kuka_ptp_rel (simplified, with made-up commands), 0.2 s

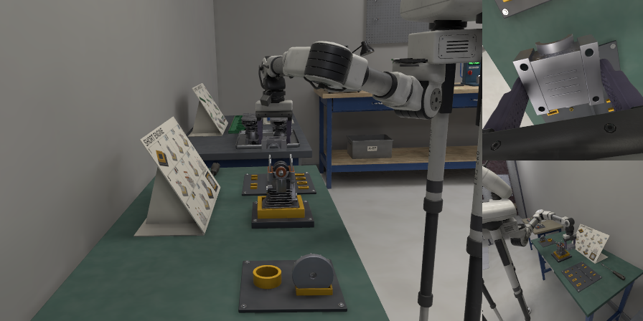R joints -43 107 84 121 73 86 18, 627 -135 1020, 1 0 -100, 99 -10 1, 75. Torso joints 667. Base. Camera 666 1247 1290, 5 -97 -23, -100 -4 -4

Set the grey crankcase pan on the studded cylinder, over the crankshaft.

PTP_REL {A1 -8.07, A2 0.20, A3 -3.24, A4 1.89, A5 -1.82, A6 1.89, A7 3.81}
GRIP(65.5)
